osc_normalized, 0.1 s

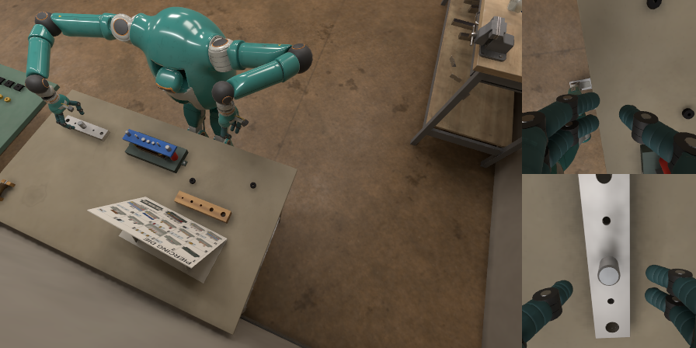R 422 -409 938, 0 0 -100, 100 0 0, 66, tips 0 -42 145, 12 41 146, -12 41 147. L 291 368 1068, 0 0 -100, 98 -18 0, 17, tips 0 18 146, 12 -16 147, -12 -16 147. Base. Camera 780 714 1983, -36 -17 -92, -37 93 -2

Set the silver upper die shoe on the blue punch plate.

[0.000, 0.000, -0.007, 0.000, 0.000, 0.000, -0.04, 0.000, 0.000, 0.000, 0.000, 0.000, 0.000, 0.000, 0.000, 0.000, 0.000, 0.000, 0.000, 0.000, 0.000, 0.000, 0.72, 0.000, 0.000, 0.000, 0.000, 0.000, 0.000, 0.000, 0.000, 0.000, 0.000, 0.000, 0.000]
